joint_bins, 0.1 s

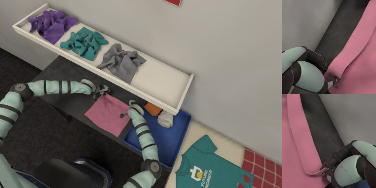R joints 74 38 -68 71 76 -55 38, 644 -91 825, -1 0 -100, 87 50 0, 0, tips 10 41 101, 18 43 104, 2 48 105. L joints 82 44 -83 74 78 -46 47, 645 114 826, 0 0 -100, -90 43 0, 0, tips 14 -38 102, 20 -48 105, 3 -45 103. Torso joints 216. Base. Camera 292 -223 1776, 45 12 -89, 46 -88 12

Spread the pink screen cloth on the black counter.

128 127 128 125 130 129 124 0 126 118 134 129 136 131 128 132 130 128 127 128 125 130 128 125 0 126 139 133 129 120 131 128 124 130 128 128 128 128
